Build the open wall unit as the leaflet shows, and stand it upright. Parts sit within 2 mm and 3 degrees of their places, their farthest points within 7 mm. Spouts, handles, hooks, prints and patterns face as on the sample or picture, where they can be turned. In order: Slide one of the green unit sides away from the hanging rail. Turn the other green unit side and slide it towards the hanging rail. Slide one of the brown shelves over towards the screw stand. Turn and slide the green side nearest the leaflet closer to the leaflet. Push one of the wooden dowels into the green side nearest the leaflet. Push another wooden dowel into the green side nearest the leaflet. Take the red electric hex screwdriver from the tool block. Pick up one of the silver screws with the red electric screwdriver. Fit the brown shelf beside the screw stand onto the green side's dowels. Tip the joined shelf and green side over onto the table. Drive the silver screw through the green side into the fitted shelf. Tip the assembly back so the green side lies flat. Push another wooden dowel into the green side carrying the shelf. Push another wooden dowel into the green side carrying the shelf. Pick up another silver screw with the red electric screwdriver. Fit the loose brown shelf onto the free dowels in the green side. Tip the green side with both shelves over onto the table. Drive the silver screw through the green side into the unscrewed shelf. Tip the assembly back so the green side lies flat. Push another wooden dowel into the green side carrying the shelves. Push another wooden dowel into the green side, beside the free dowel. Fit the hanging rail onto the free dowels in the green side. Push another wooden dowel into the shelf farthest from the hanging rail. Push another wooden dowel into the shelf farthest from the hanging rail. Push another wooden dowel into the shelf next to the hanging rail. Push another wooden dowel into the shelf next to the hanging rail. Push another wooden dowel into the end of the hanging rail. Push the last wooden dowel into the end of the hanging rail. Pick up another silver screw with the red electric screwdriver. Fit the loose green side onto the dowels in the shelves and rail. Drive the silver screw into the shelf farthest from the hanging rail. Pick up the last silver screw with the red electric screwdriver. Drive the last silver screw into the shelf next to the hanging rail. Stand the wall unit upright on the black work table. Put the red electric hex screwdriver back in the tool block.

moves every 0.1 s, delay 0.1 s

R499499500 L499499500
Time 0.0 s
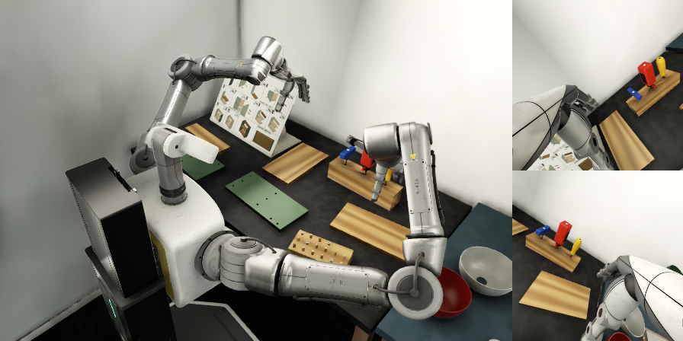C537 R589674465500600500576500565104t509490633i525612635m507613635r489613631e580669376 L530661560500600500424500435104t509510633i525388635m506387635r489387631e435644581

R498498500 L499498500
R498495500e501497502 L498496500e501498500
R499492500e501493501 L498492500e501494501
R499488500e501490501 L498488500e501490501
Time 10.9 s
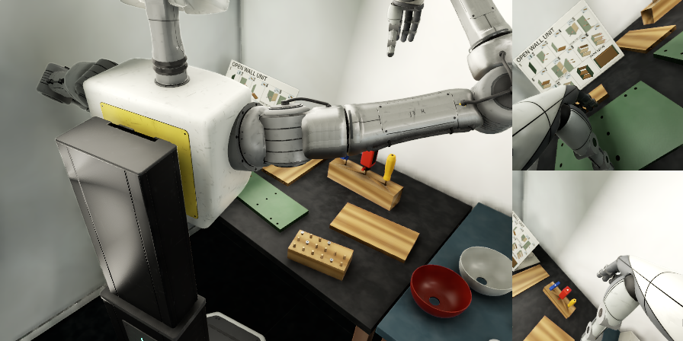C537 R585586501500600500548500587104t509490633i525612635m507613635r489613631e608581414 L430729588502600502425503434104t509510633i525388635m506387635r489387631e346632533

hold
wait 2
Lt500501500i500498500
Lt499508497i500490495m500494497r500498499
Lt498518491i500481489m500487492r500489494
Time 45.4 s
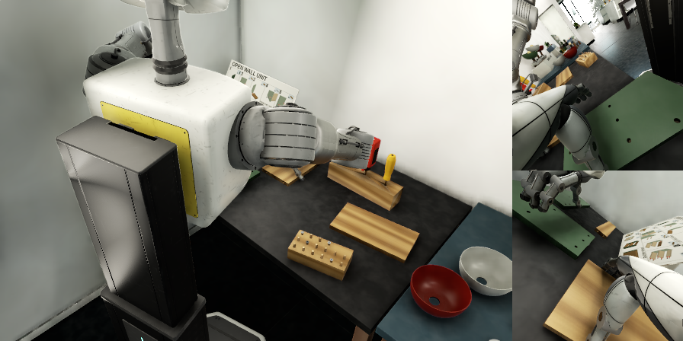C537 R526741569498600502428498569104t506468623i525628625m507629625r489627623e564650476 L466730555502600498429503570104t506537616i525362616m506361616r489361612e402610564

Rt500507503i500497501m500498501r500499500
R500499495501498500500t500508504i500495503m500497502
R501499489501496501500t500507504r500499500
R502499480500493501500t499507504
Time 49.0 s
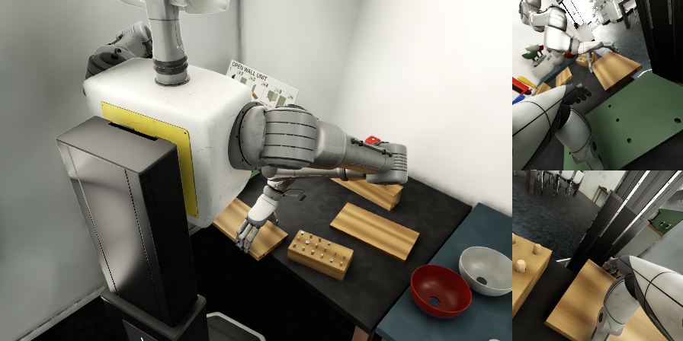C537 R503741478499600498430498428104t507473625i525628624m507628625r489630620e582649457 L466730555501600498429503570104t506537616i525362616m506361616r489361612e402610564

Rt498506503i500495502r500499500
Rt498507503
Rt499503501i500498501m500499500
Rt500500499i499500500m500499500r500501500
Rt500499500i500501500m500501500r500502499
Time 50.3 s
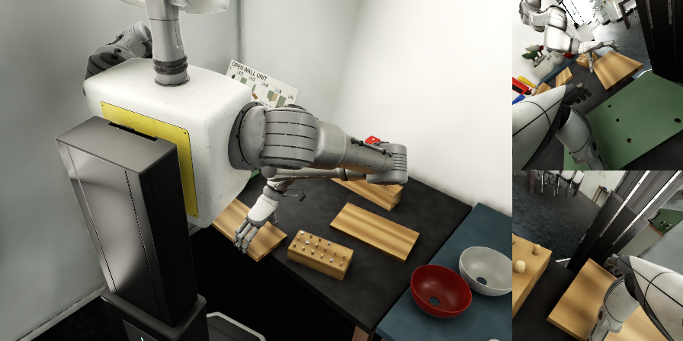C537 R503741478499600498430498428104t506470623i525639615m507638616r489639613e582649457 L466730555501600498429503570104t506537616i525362616m506361616r489361612e402610564

Rt500496497i500498502
R500495499t500497498 L500494500
R500487499m500499501 L499486501502499500500
R499478502500501500500e506486505 L497477506503498500500
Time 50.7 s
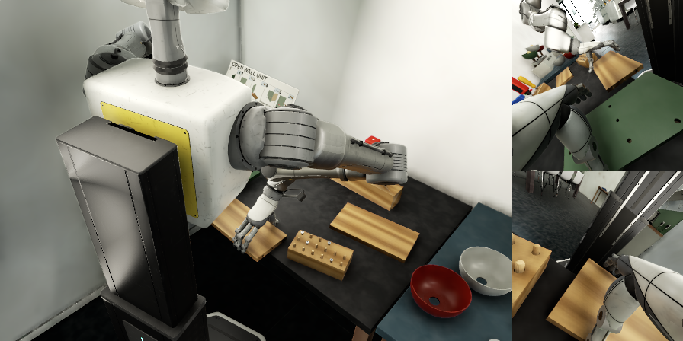C537 R503740478498600498430497428104t506464617i525639616m507639616r489639612e582649457 L466729555501600498429503570104t506537616i525362616m506361616r489361612e402609564

R496472506501504499500e506484507 L495471513504498500500
R493477514501509498500e503489507 L492469523505497499500e484478499
R489488522501514497500 L489471533506497499500e478485497
R486496527502516496500 L487474540506497500500e477490497
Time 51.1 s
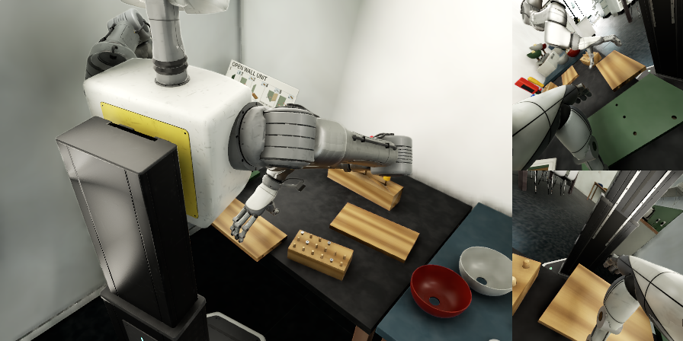C537 R502731481500600499426499433104t506463616i525638616m507639616r489639612e585644460 L464718561502600504426499567104t506537616i525362616m506361616r489361612e396599564

R486499528502516496500 L485476543506496500500e482493496
R487500527502517496500 L486479540506496500500e488491497
R487499527503517497500 L489482534505497500500
R487499527503517497500 L492484526504498499500e493496498
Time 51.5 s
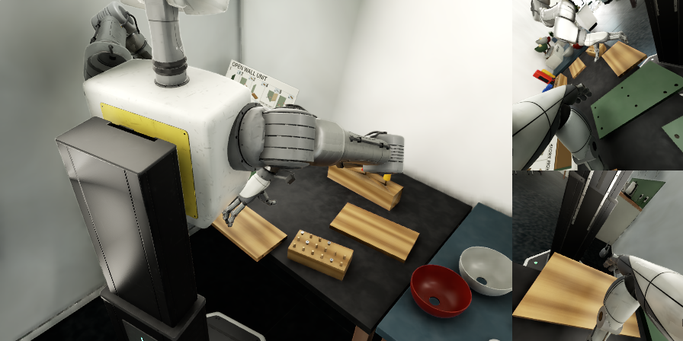C537 R495730494506600500411506454104t506463616i525638616m507639617r489639612e581646463 L458708580502599513423493563104t506537616i525362616m506361616r489361612e387594562

R487500527502517498500 L493489519503499500500e495503499
R487499527502517498500 L496493512502499500500
R487499527503517498500 L499497504
R487499527503517499500 L500499499501500500500
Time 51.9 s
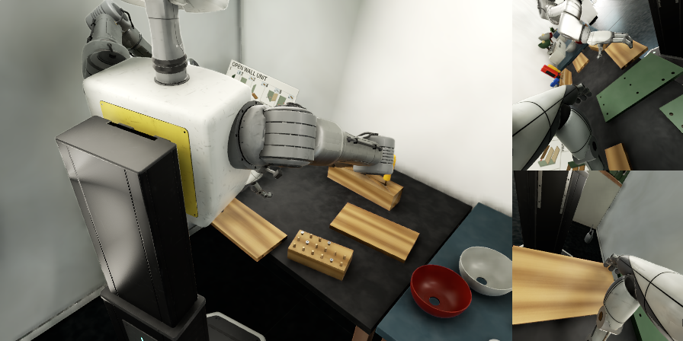C537 R490730506511599500403510479104t506463616i525638616m507639617r489639612e575649466 L455703590502598518421491561104t506537616i525362616m506361616r489361612e384593561

R488499527502517500500
R488499527502517501500
R488499527503517501500
R488499526503517501500
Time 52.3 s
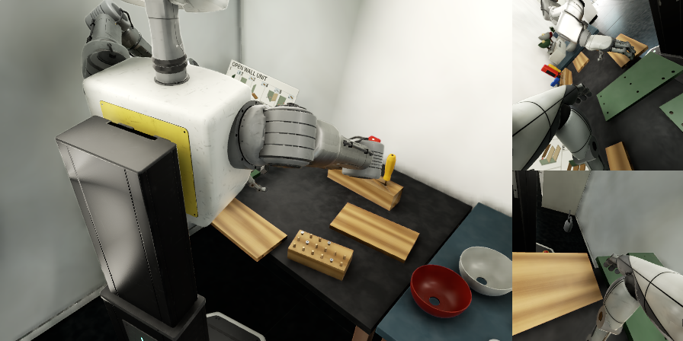C537 R484729519511599499401511505104t506463616i525638616m507639617r489639612e569654468 L454703590503598518421491561104t506537616i525362616m506361616r489361612e384593561

R488499527503518502500
R489499527502517502500
R489499526502517503500
R488499526503517503500
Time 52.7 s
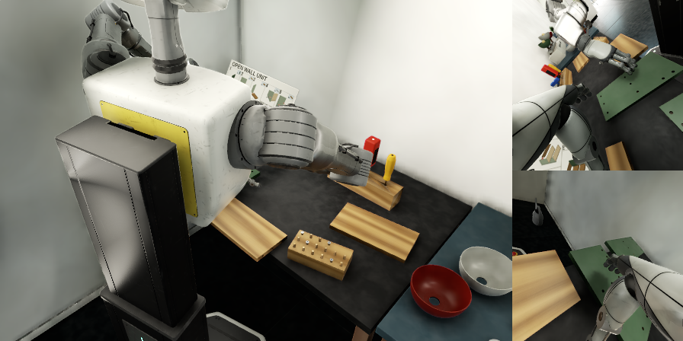C537 R478729531508600499405508531104t506463616i525638616m507639617r489639612e562660468 L454703590503598518421491561104t506537616i525362616m506361616r489361612e384593561

R488500526503517503500
R489499525503516504500
R490499523502515504500
R492499520502512503500
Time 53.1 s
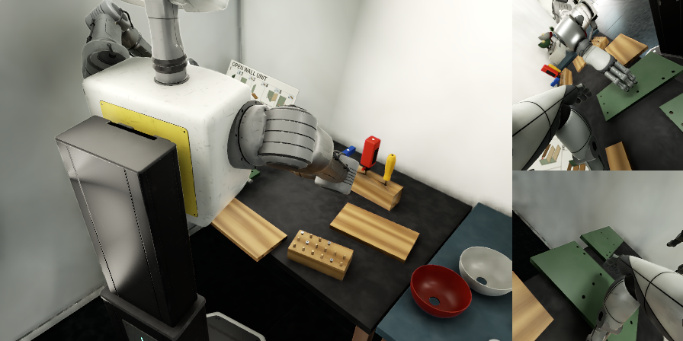C537 R472729543503600499416503554104t506463616i525638616m507639617r489639612e553666468 L454703590503598518421491561104t506537616i525362616m506361616r489361612e384593561

R494500514502509502500
R496500509502507501500
R497499506502505501500
R498499504502503501500
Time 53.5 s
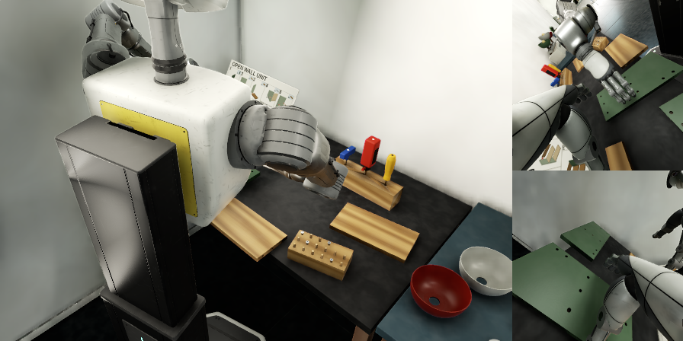C537 R469729550499600501425499567104t506463616i525638616m507639617r489639612e546670468 L454703590503598518421491561104t506537616i525362616m506361616r489361612e384593561

R499499502501502501500
R499499501500502500500
hold
hold
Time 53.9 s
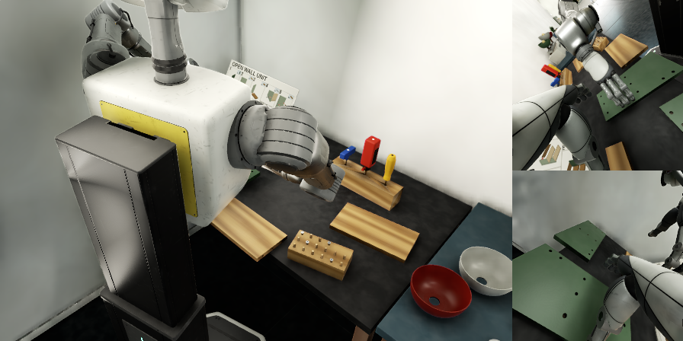C537 R468729552498600501428497570104t506463616i525638616m507639617r489639612e545671468 L454703590503598518421491561104t506537616i525362616m506361616r489361612e384593561

hold
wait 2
R501499499 L501498498
hold
R501499498
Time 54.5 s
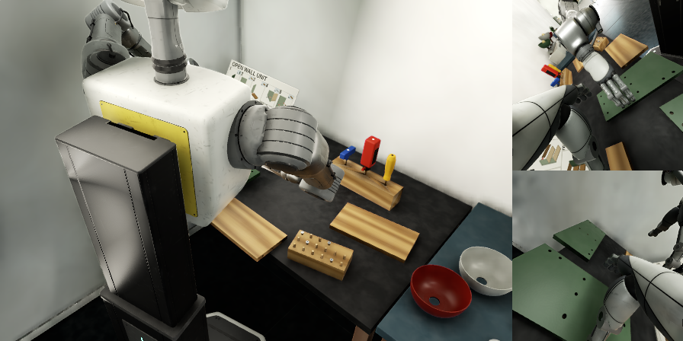C537 R468729552498600502428498570104t506463616i525638616m507639617r489639612e544671468 L455703590503598518421491561104t506537616i525362616m506361616r489361612e384593561

hold
hold
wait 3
R499507501501499500500
R499516502
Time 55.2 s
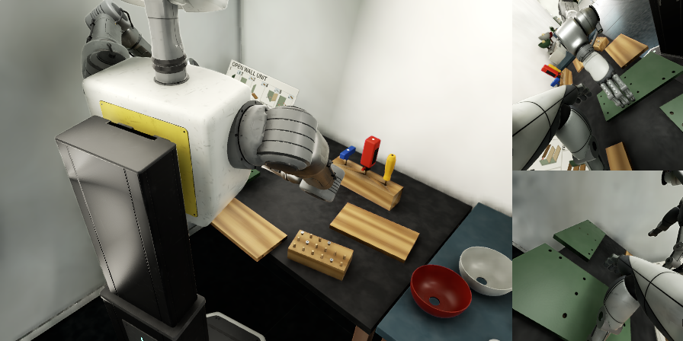C537 R468729552498600502428498570104t506463616i525638616m507639617r489639612e545671468 L455703590503598518421491561104t506537616i525362616m506361616r489361612e384593561

R499519501
R500519499
R500515499
R500511499
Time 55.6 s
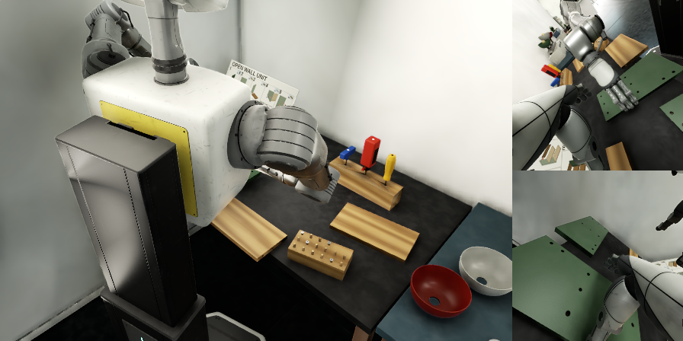C537 R468737553498600502428497569104t506463616i525638616m507639617r489639612e541673467 L455703590503598518421491561104t506537616i525362616m506361616r489361612e384593561

R501507498
R500504498
R500502499
hold
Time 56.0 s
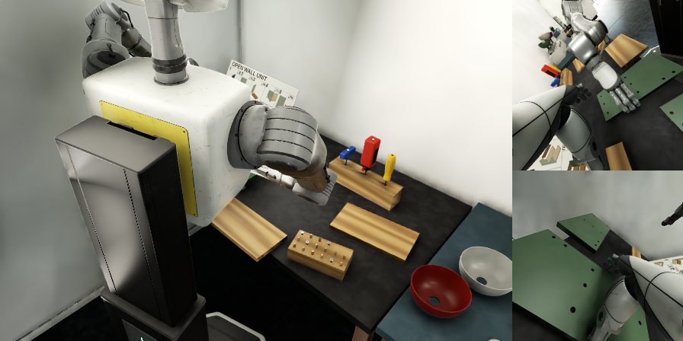C537 R468741553498600502428497569104t506463616i525638616m507639617r489639612e540674467 L455703590503598518421491561104t506537616i525362616m506361616r489361612e384593561

hold
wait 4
Rt500504502i500497503m500496503r500497503
Rt500506506i500493506m500493506r500493506
Rt501508508i500490508m500490508r500490508
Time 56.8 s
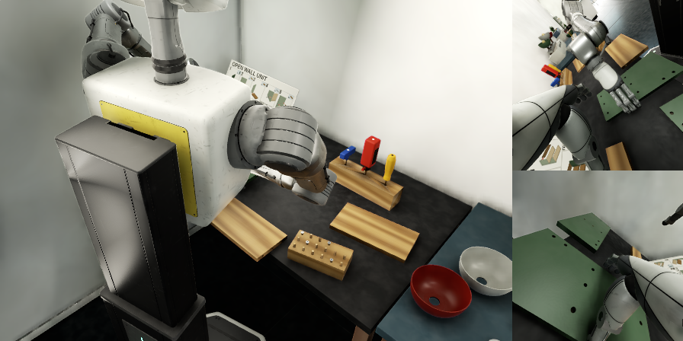C537 R468741553498600502428497569104t506464617i525638616m507638617r489639613e540674467 L455703590503598518421491561104t506537616i525362616m506361616r489361612e384593561

Rt500500501i500489509m500490509r500489509
Rt500496495m500489508r500489508
Rt500505502i500500499m500501498r499500500
Rt500513508i500501497r500501500
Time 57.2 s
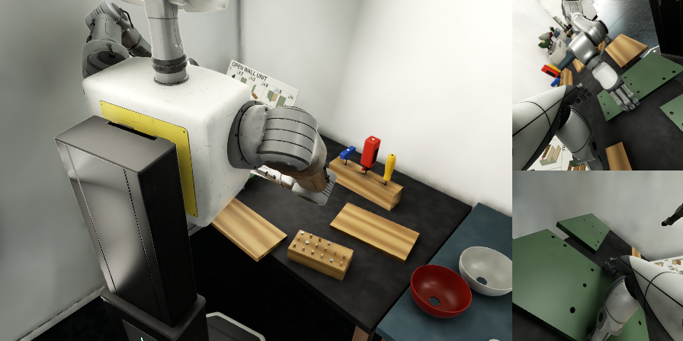C537 R468741553498600503428497569104t506465619i525628626m507627628r489627623e540674467 L455703590503598518421491561104t506537616i525362616m506361616r489361612e384593561

Rt501513509i500502497r500502499
Rt500508504i500501499m500500499r500497501
R500500499500499501500t499505503i500497502m500497502r500494502
R502500500500501501500t499505502i500495503m500496502
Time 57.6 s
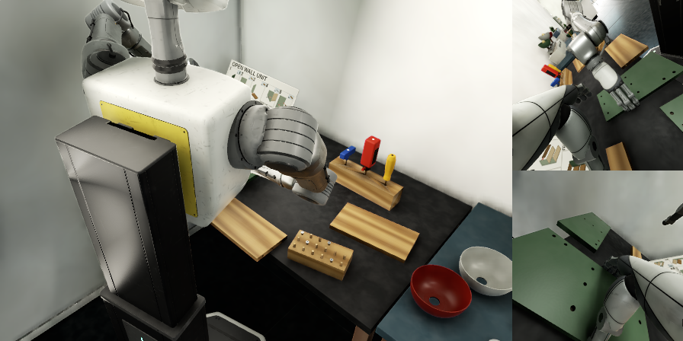C537 R468741553499600502428498569104t507474625i525630622m507631623r489629622e540674467 L455703590502598518421491561104t506537616i525362616m506361616r489361612e384593561

R508500502500504501500t499505502m500497502r500495502
R515501504501506501500t499505502
R522500506501509501500t499505502
R526500507500512500500t499505503
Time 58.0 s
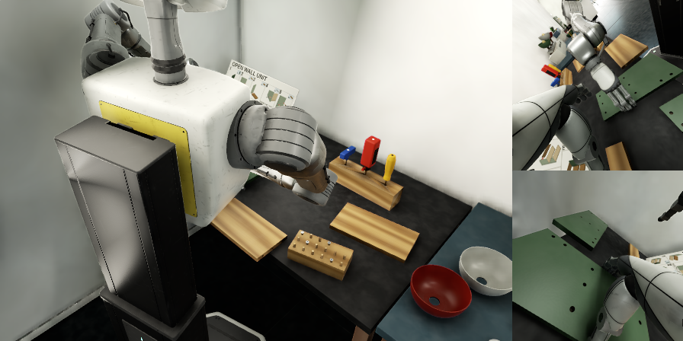C537 R471741554498600502431498572104t507472625i525629624m507629625r489628622e540674466 L454703590503598518421491561104t506537616i525362616m506361616r489361612e384593561

R526501506500514500500t499505503
R526501503500515500500t498505502
R526501500501515500500t498504502r500494502
R526501499501515500500t498504502
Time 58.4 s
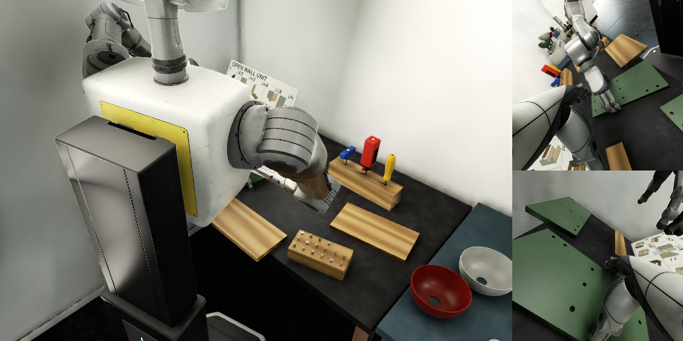C537 R481741557499600501446498584104t507472625i525629624m507629625r489628622e541677462 L455703590503598518421491561104t506537616i525362616m506361616r489361612e384593561

R526501498501515500500t498504502
R524501499501516500500t498503501r499495502
R521501501501516501500t498503501
R516501503501515500500t498503501e491509494
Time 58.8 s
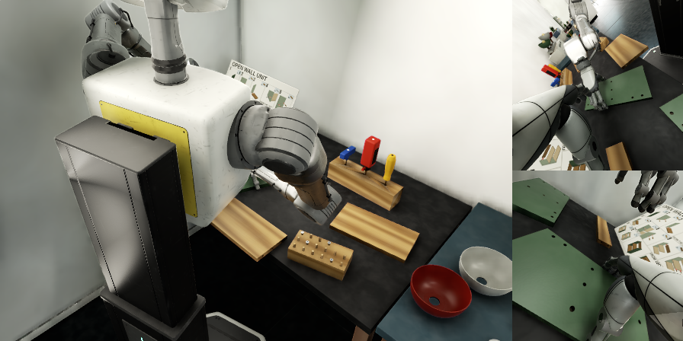C537 R492741558499600501467499594104t507472625i525629623m507629625r489628622e541681455 L455703590503598518421491561104t506537616i525362616m506361616r489361612e384593561

R510501504501515500500t498504502i499497502e487508498
R506501505501515500500t498504502r500495502
R503501505501515500500t498504501
R503501504501516499500t498504501
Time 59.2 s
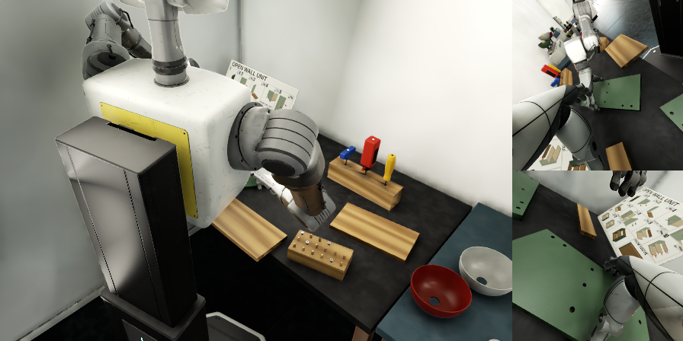C537 R496741560499600502487498599104t507472625i525629624m507629625r489628622e536684453 L455703590503598518421491561104t506537616i525362616m506361616r489361612e384593561

R503501504501516499500t498504501
R506500502501516500500t498504502m500499500
R510501501501516500500t498504502
R513501499500515500500t498504502r499496502
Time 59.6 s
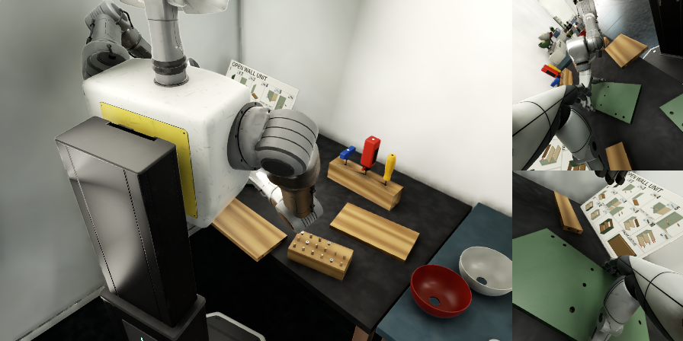C537 R498741562500600502510498600104t507472625i525629624m507629625r489628622e528686453 L455703590503598518421491561104t506537616i525362616m506361616r489361612e384593561

R513501497500513500500t498505502i500498501
R512501497501510499500t498504502
R511501496501508499500t498504502r499495502
R509501496500506500500t498504502
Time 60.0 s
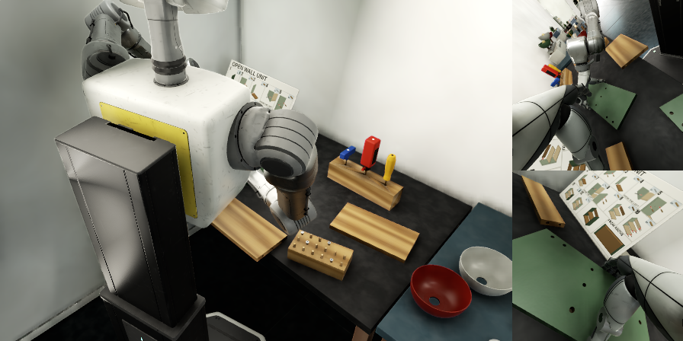C537 R503741562500600503527498596104t507471625i525629624m507629625r489628622e524687452 L454703590503598518421491561104t506537616i525362616m506361616r489361612e384593561

R506501497500504500500t498505502
R504501497t498505502
Rt499504502
R501501498501501500500t498504502
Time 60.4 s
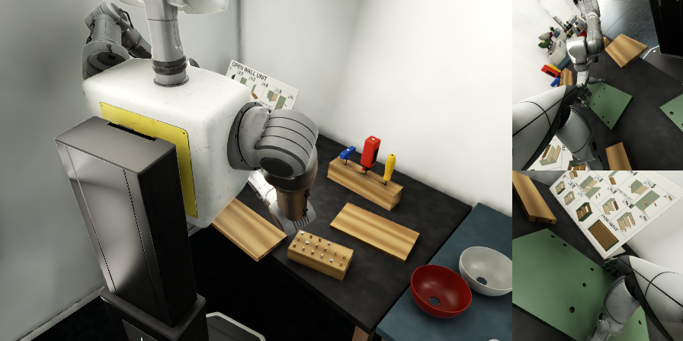C537 R505741561500600502533498594104t507471625i525629624m507629625r489628622e524687452 L455703590503598518421491561104t506537616i525362616m506361616r489361612e384593561

Rt498504502
Rt498504502
Rt498504502 Li500501501m500501501
Rt498504501m500498501r500495502 Lt500495505i497506507m499522507r499510505
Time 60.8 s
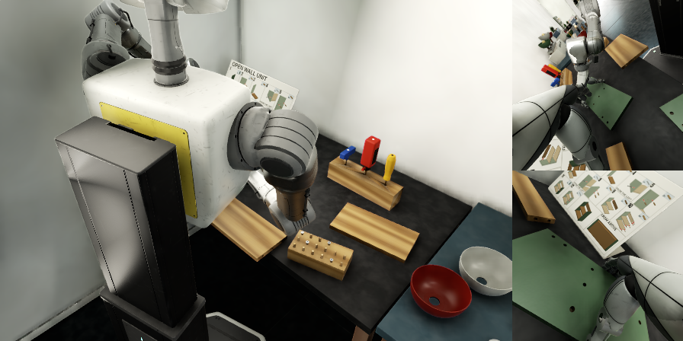C537 R505741561500600502534498594104t507472625i525629624m507629624r488628622e524687452 L455703590503598518421491561104t506537616i525362616m506361616r489361612e384593561

Rt498504501i500497501 Lt501486510i494516514m498561501r498547510
Rt498504501 Lt502479514i493522516m500579480r499584486
Rt498505502 Lt502481511i495519511m502561460r501577458
Rt498504502 Lt502486506i498511505m503529465r502541452
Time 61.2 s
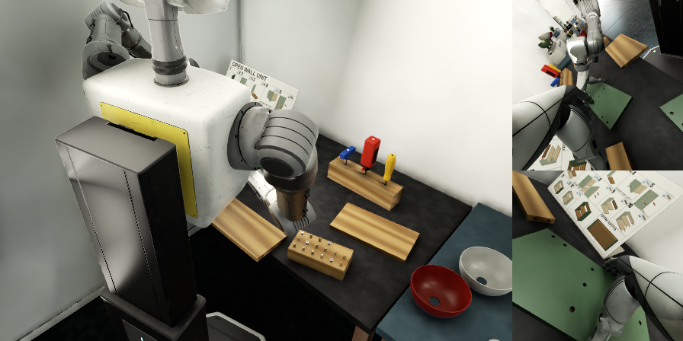C537 R506741561500600502534498594104t507472625i525629624m507629625r488628622e524687451 L455703590502598518421491561095t508520629i518380631m504437608r487434611e384593561

Rt498504502 Lr502510474
Rt498505502 Lm500502494r501501491
Rt498505502
Rt498505502
Rt498504502r500497502
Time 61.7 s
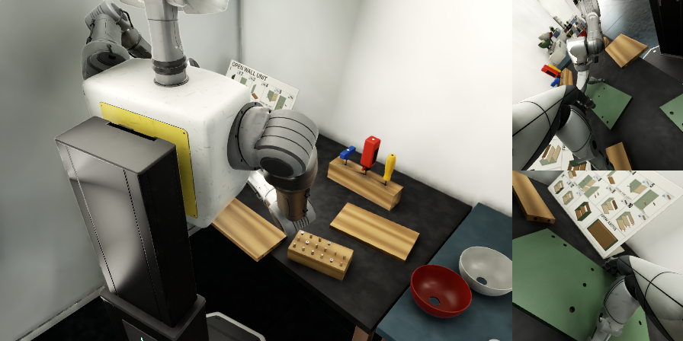C537 R506741561500600502534498594104t507472625i525629624m507629625r488627622e524687452 L455703590503598518421491561073t509510633i517387634m507453580r489456572e384593561

Rt499501500i500499500m500499500r500499501
Rt500499500i500501500m500501500r500500499
Rt500499499i500501499m500501499r500500499 Lt500501500
Rt500498499i500501499m500501499r500501499
Rt500498498i500501499m500501499r500501499
Rt500498496i500503498m500503498r500503498
Rt500496494i500506495m500507494r500508493
Rt500495493i500506494m500507493r500508493
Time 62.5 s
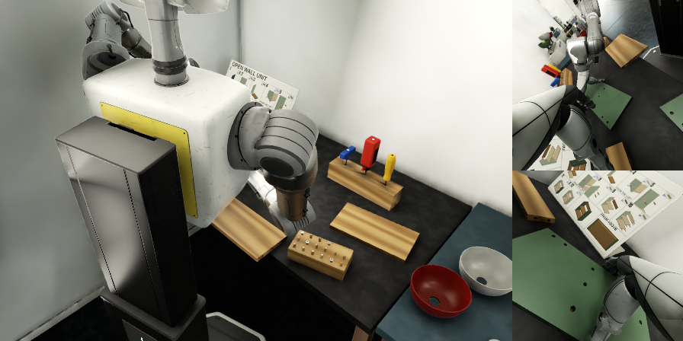C537 R506741561500600502534498594104t506468622i525631622m507631623r488630620e524688451 L455703590503598518421491561074t509511633i517387634m507453580r489456572e384593561

Rt500495494i500505496m500505495r500506494
Rt500496495
Ri500501499
R500498499t500495495
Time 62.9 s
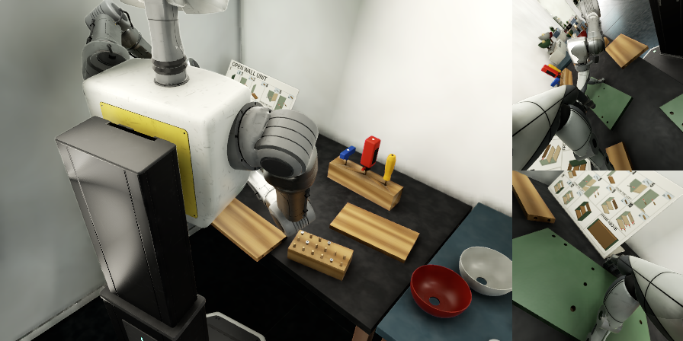C537 R506742561500600502534498594104t506465617i525638616m507638616r488639612e524688451 L455703590503598518421491561074t509511633i517387634m507453580r489456572e384593561

R500491499t500495494
R501482499t500495495e505497503
R501472499t500498498e507497504
R501463499501501500500t500499499e512495506
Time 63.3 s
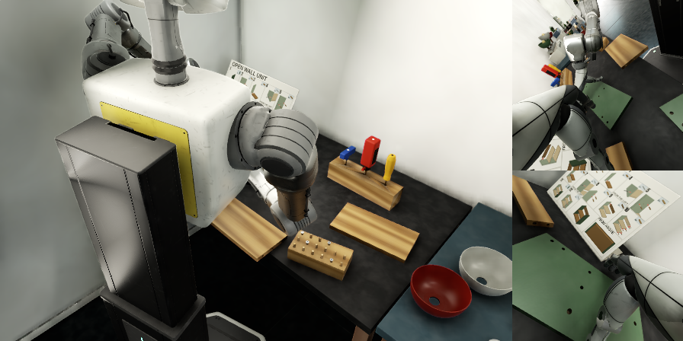C537 R506736561501600503534497594104t506464617i525638616m507638616r488639612e525687451 L455703590503598518421491561074t509511633i517387634m507453580r489456572e384593561

R501455499503502500500e520492509
R501450499504502500500e527488512
R501449498504502500500e523488513
R502448499505503500500e523485515
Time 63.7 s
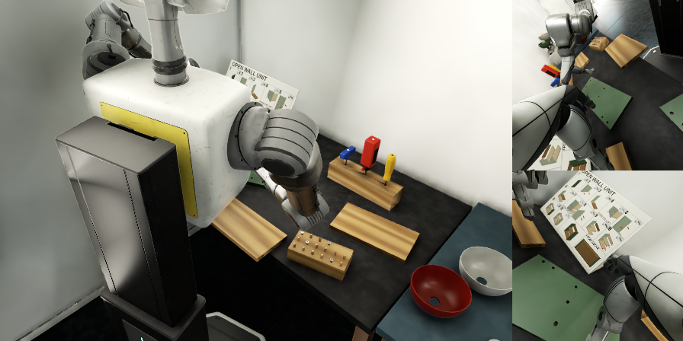C537 R506717561501600508536493593104t506464617i525638616m507638616r488639612e533685454 L455703590503598518421491561074t509511633i517387634m507453580r489456572e384593561

R502448499505503500500e520484516
R501449499504503500500e521480519
R502449499504503500500e519480520
R503448499505503499500e521477521
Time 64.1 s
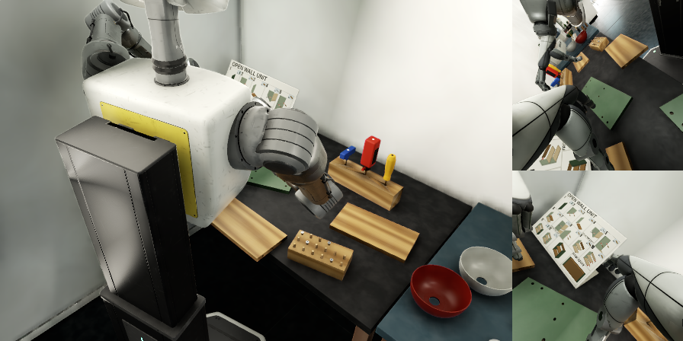C537 R507695561501599515540486590104t506464617i525638616m507638616r488639612e542678460 L455703590503598518421491561074t509511633i517387634m507453580r489456572e384593561

R508450500506503499500e525474520
R515452501507504500500e522477515
R526460503508505500500e519485505
R536470505509505500500e520491496
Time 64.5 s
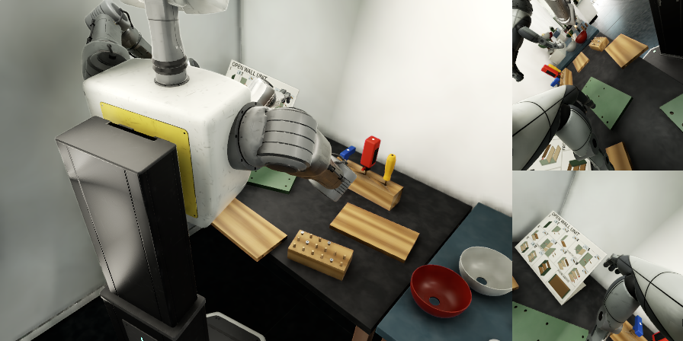C537 R513672563503596526546475585104t506464617i525638616m507638616r488639612e554668467 L455703590503598518421491561074t509511633i517387634m507453580r489456572e384593561

R544481507510505500500e522495489
R546489508510505500500e521498484
R543494507509505499500e518499484
R537496505508505499500e515499487
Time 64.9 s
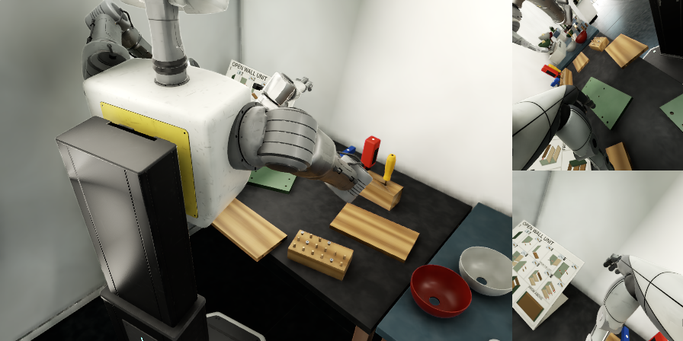C537 R532666567505592539552464577104t506464617i525638616m507638616r488639612e563666461 L455703590502598518421491561074t509511633i517387634m507453580r489456572e384593561

R528498504506503500500
R520498503505502500500
R511498501
hold
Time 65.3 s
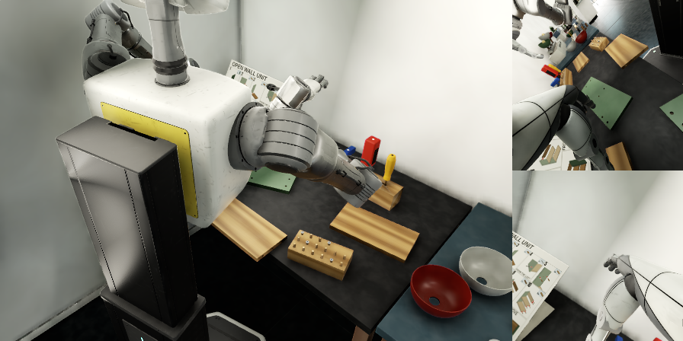C537 R541665570507589545555459573104t506464617i525638616m507638616r488639612e566666458 L455703590503598518421491561074t509511633i517387634m507453580r489456572e384593561

hold
hold
hold
L501500489500499500500t501496501i500506501
L501503479500498500500t501492501i499510501
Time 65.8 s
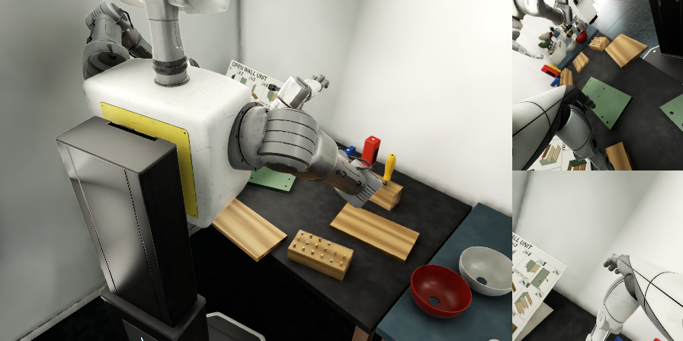C537 R542665570507589545555459573104t506464617i525638616m507638616r488639612e566666458 L455703589503598518421491561074t509510633i517388634m507453580r489456572e384593561

L501506468499497500500t502490501i500511501
L502508460499496500500t502490500i500510500
L503509453499496500500t502490500i500510500
L503510449499495500500t502490500i500510500
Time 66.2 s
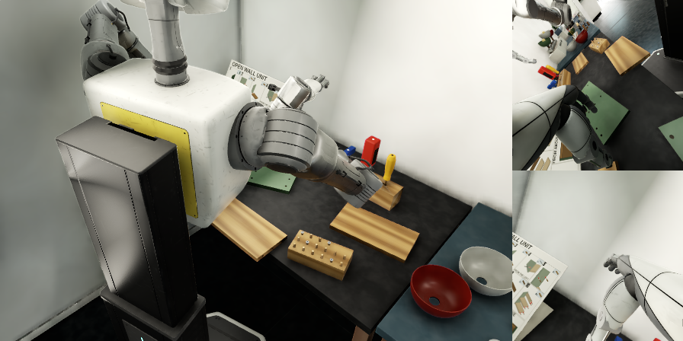C537 R542665570507589545555459573104t506464617i525638616m507638616r488639612e566666458 L455706575501598518418491556053t511497634i517403635m507453580r489456572e381593560

L503511447499495500500t502490500i500510500
L503511446498495500500t502490500i500510500
L503511446498495500500t502490500i500511500
L502511447499495500500t502491500i500511500
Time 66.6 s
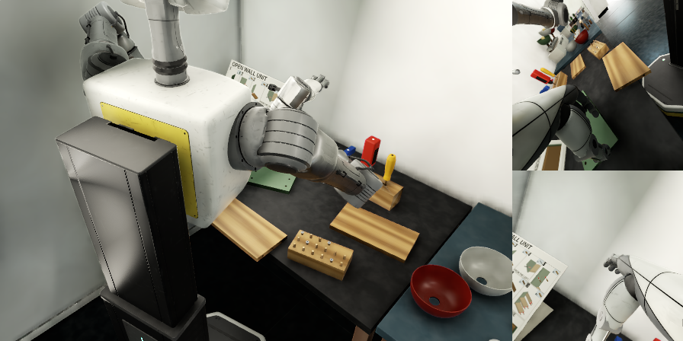C537 R542665570507589545555459573104t506464617i525638616m507638616r488639612e566666458 L457712552500599516414492550034t513485634i516416636m507453580r489456572e379594559

L503511447499495500500t501492500i500511500
L504512446498495500500t501493500i500511500
L505511447498495499500t502492500i500506500
L504511447499495499500t502491500i500505500
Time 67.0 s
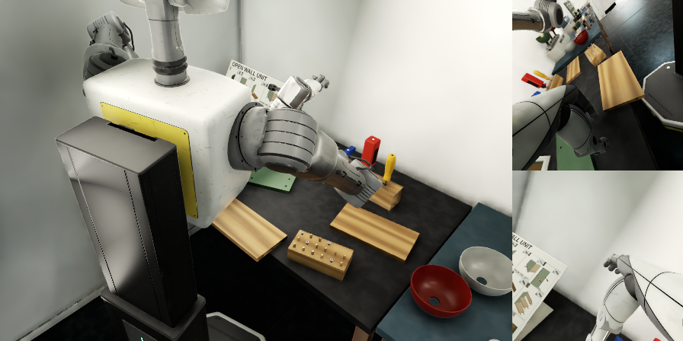C537 R542665570507589545555459573104t506464617i525638616m507638616r488639612e566666458 L459717529498599514410493543017t514475634i517430636m507453580r489456572e383602560

R500499498 L505512447499495500500t500500499i500504499r500500499
L507512447499495500500t500496499i501509498m500500498r500500497
L509513448499494500500t500499500i500501500m500499500r500501500
L511513449498494500500t500498501m500500501e524547492
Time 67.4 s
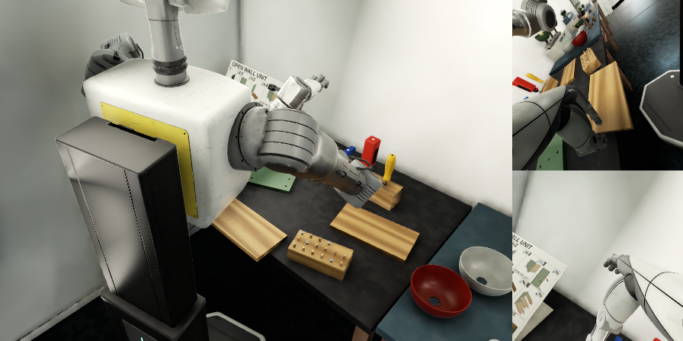C537 R542665570507589545555459573104t506464617i525638616m507638616r488639612e566666458 L461723506497599512407493535008t515469633i517437634m507453579r489456570e389617561

L519511452498493499500t500498501m500500501r500500501e530546490
L528509457498493499500t499500500i499500500e536544488
L537504464498493499500t500495499i500505499m500500499r500499499e542537487
L544499471499492499500t500498500i500499500m500501500r500500501e545528487
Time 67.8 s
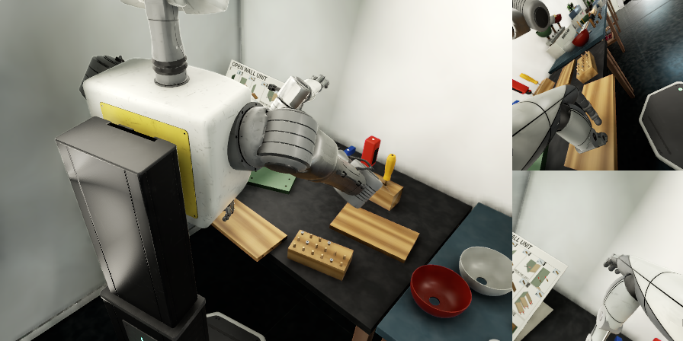C537 R542665570507589545555459573104t506464617i525638616m507638616r488639612e566666458 L471728487497600508403495526008t516468634i517435635m507453580r489457571e403638556

L547495476499492499500t500497500i500501500m500500499r500501500e546520487
L549493479498493498500t500500501i500497500m500500501r500500501e544515487
L550491482498493498500e543510488
L550490484498493498500e542506487
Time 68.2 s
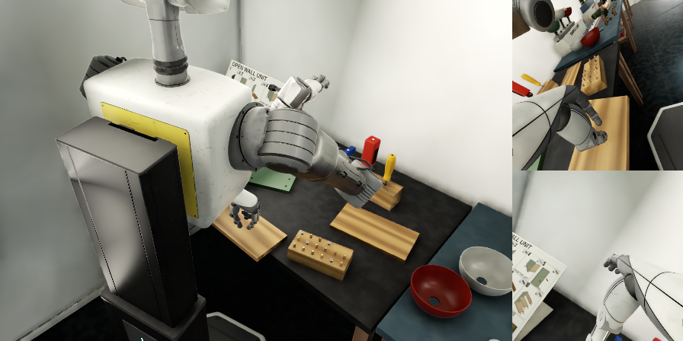C537 R542665569507589545555459573104t506464617i525638616m507638616r488639612e566666458 L493726477497600505401497514005t516465635i517435635m507453580r489457572e423648551

L550490485498494498500
L550490486499494499500m500500499r500500499
L547490487499494499500e536502484
L542490488499494498500e531500485
